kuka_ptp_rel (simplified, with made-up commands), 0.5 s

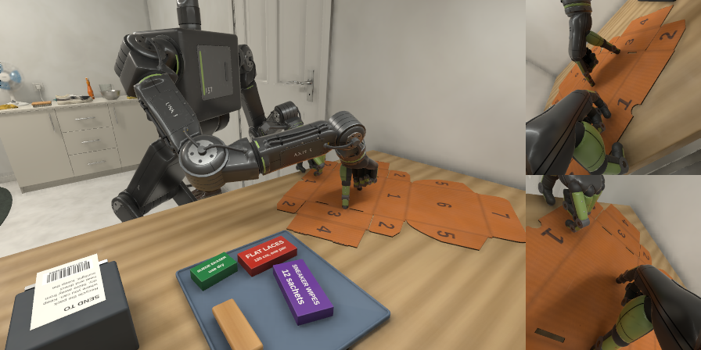R joints 49 21 -51 80 70 -70 -45, 519 -31 12, 9 0 -100, 13 99 1, 74, tips 15 -15 122, 15 106 124, 6 44 74, -10 40 66, -21 39 60. L joints 3 23 -33 132 8 -78 14, 367 82 2, 14 0 -99, -87 49 -12, 26, tips 17 -18 106, 17 -75 108, 6 -44 74, -10 -40 66, -22 -39 60. Torso joints 373. Base. Camera 610 -737 349, -42 83 -38, 90 44 -3

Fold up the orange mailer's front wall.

R: PTP_REL {A1 -0.22, A2 -0.28, A3 -0.12, A4 -0.72, A5 -0.06, A6 0.42, A7 -0.53}
R: GRIP(59.9)
R: SET_thumb({thumb_x -0.1, thumb_y 1.3, thumb_z -0.3})
L: PTP_REL {A1 -0.20, A2 0.04, A3 -0.05, A4 -0.40, A5 -0.09, A6 0.54, A7 -0.02}
L: GRIP(26.0)
L: SET_thumb({thumb_x 1.0, thumb_y -0.2, thumb_z 0.0})
